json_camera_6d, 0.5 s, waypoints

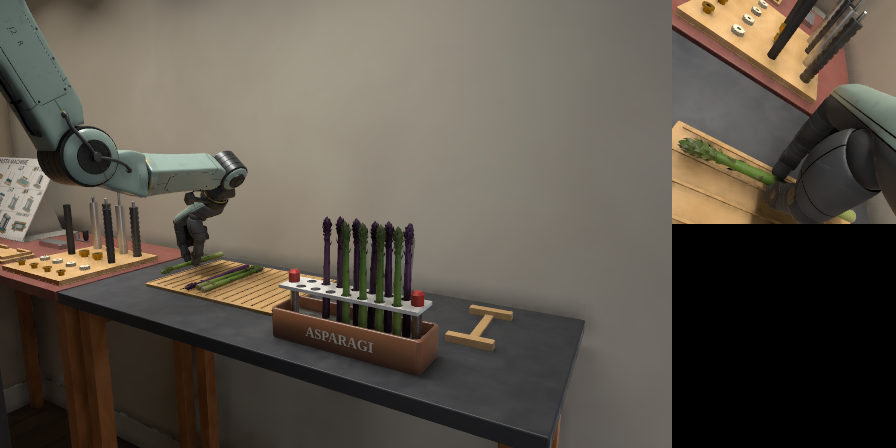R -361 86 1220, -3 98 20, -78 -15 61, 0, tips 19 43 148, 22 68 151, 8 53 78, -13 50 69. Base. Camera 354, 0 -98 -18
{"arm": {"position": [-0.361, 0.086, 1.220], "rotation": [-0.628, 0.142, -0.765, -0.777, -0.147, 0.612], "gripper": 0.000, "thumb": [0.019, 0.043, 0.148], "index": [0.022, 0.068, 0.151], "middle": [0.008, 0.053, 0.078], "ring": [-0.013, 0.050, 0.069]}, "base": [0.000, 0.000, 0.000]}

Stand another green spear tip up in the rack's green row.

{"arm": {"position": [-0.357, 0.067, 1.213], "rotation": [-0.673, 0.161, -0.722, -0.737, -0.227, 0.636], "gripper": 0.000, "thumb": [0.020, 0.049, 0.147], "index": [0.023, 0.061, 0.148], "middle": [0.008, 0.053, 0.078], "ring": [-0.013, 0.050, 0.069]}, "base": [0.000, 0.000, 0.000]}
